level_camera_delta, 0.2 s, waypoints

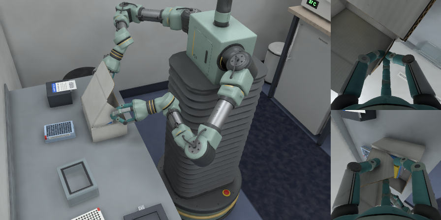R -271 888 1176, -46 79 -41, 89 42 -20, 34, tips 0 -23 147, 23 15 147, -20 12 147. L -183 890 971, -96 25 -9, 26 87 -41, 0, tips 0 6 145, 9 -5 147, -6 -2 145. Base. Camera 1842, 3 66 75, 100 -4 0

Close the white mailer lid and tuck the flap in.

R502496501500500500503t500497500i500499500m497502500 L500501500500501500531t500477484i467518471m529515474 B500500500
